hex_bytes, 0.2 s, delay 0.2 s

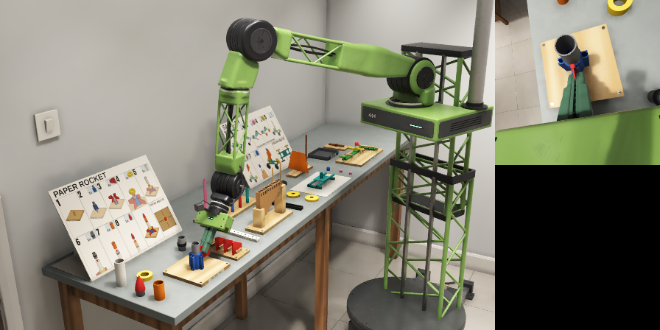R -164 830 1601, -35 76 -55, -84 0 54, 1. Base. Camera 874, -1 32 95, 100 3 0

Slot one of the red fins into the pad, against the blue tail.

7D97FD828800800800FFF800800800
